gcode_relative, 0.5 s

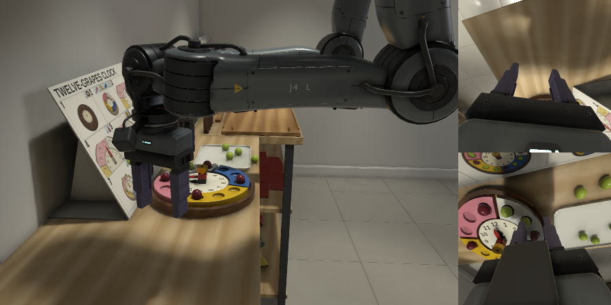R 428 -122 77, 0 0 -100, 26 -97 0, 35. L 299 251 122, 0 0 -100, 99 -16 0, 59. Base. Camera 14 746 403, 31 -89 -33, -94 -33 0

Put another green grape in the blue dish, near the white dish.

T1 G91 G1 X46.3 Y-84.7 Z-11.1
